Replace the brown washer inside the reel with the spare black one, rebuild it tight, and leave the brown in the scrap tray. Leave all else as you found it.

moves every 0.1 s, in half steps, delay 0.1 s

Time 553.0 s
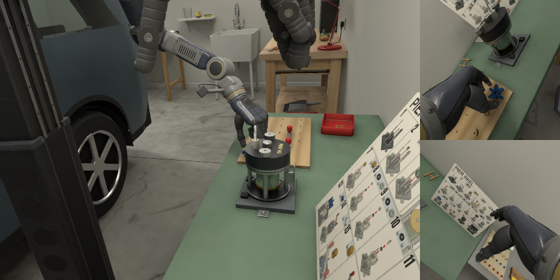C524 R500509312500600500600500492096t515488623i521606624m504606625r487607622l472604602e421513310 L521596449502600498434503575024t515481625i515426626m506457575r490460566l479461560e446519516

L497500500500498500500
L497504500500496500500
L497514500
L499520501
L497518500
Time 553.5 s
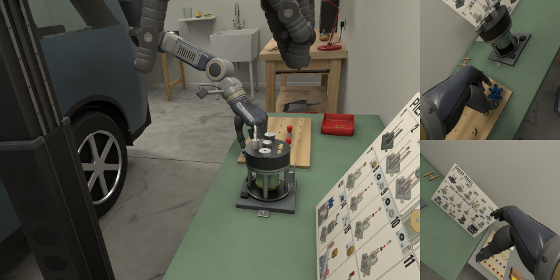C524 R500509312500600500600500492096t515488623i521606624m504606625r487607622l472604602e421513310 L520598449502600498432503574024t515481625i515426626m506457575r490460566l479461560e446520515

L499512501
hold
hold
hold
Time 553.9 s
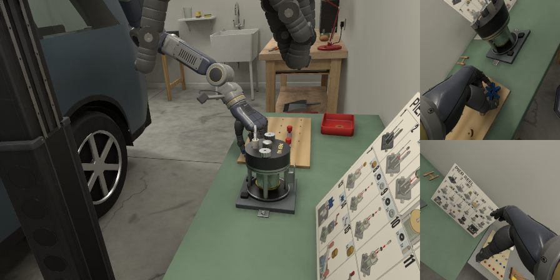C524 R500509312500600500600500492096t515488623i521606624m504606625r487607622l472604602e421513310 L520601449502600498432503574024t515481625i515426626m506457575r490460566l479461560e446521514

L497500500t500493500i500506500
hold
Lt500493500i500507500
Lt500494500i500507500
Lt500496499i500505499m500500499
Lt500491497i501509497m500500498r500500498l500500498
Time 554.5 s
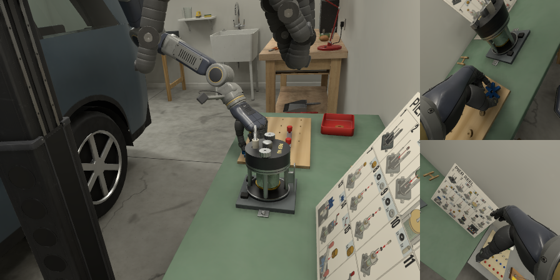C524 R500509312500600500600500492096t515488623i521606624m504606625r487607622l472604602e421513310 L520601448502600498432503574015t515474625i515432626m506457575r490460566l479461560e446521514

Lt501486496i502514496m500500497r500500497l501500497
Lt501485496i502514496m500500497r500500497
Lt501485496i502514496m500500497r500500497l501499497
Lm500500497r500500497
Lm500500497r500500497l500500498
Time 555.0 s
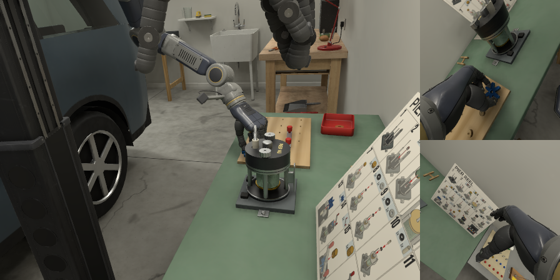C524 R500509312500600500600500492096t515488623i521606624m504606625r487607622l472604602e421513310 L520601449502600498432503574012t515472624i515434625m506457571r490460563l479460557e446521514

Lm500500497r500500497l500500498
hold
L499494501m500500497r500499497l500499498
L499488501
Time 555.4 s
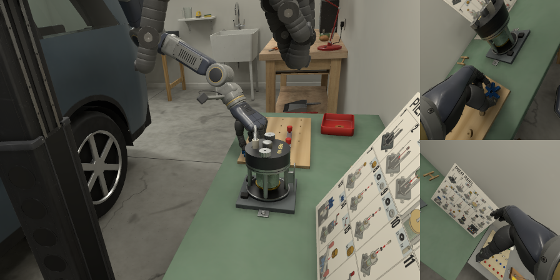C524 R500509312500600500600500492096t515488623i521606624m504606625r487607622l472604602e421513310 L520601449502600498432503574012t515472624i515434625m506456567r490460559l479460554e446521514

L499484501m500500497l500499498
L499484501t502486496m500499498r499499499
L499486501
hold
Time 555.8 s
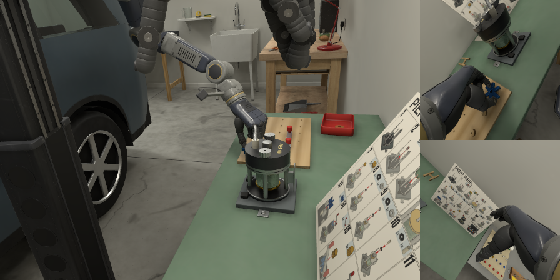C524 R500509312500600500600500492096t515488623i521606624m504606625r487607622l472604602e421513310 L520598449502600498432503574012t515472624i515434625m507456564r490459557l478459552e446520515

Lm500499499r500499499l500499499
hold
hold
L499486499500498500500
L500470497
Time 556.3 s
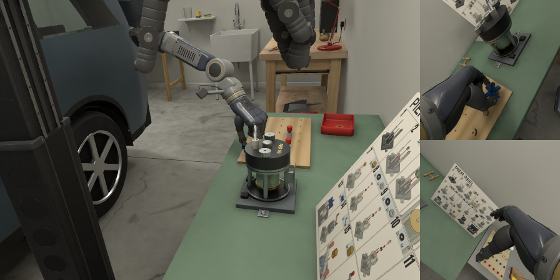C524 R500509312500600500600500492096t515488623i521606624m504606625r487607622l472604602e421513310 L520597449502600498432503574012t515472624i515434625m507455563r490458556l478458551e445520515

L505446487500498500500
L510424475500496500500
L518414460500492500500
L524416446500490500500
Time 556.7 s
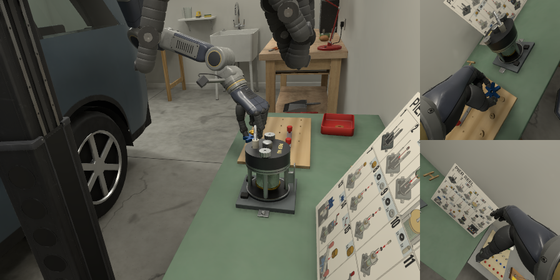C524 R500509313500600500600500492096t515488623i521606624m504606625r487607622l472604602e421513310 L522586446502600498431503572012t515472624i515434625m507455563r490458556l478458551e444521514

L524422435500482500500
L520430430500472500500
L512440433500466500500
L504450439500464500500
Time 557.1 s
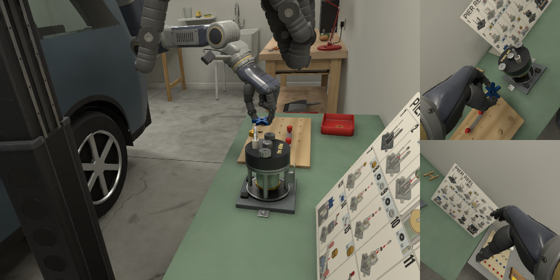C524 R500509312500600500600500492096t515488623i521606624m504606625r487607622l472604602e421513310 L527569432502600498421503562012t516472624i515434625m507455563r490458556l478458551e448528501

L494460446500462500500
L487466450500462497500
L481472452500462497500
L475476452500464500500
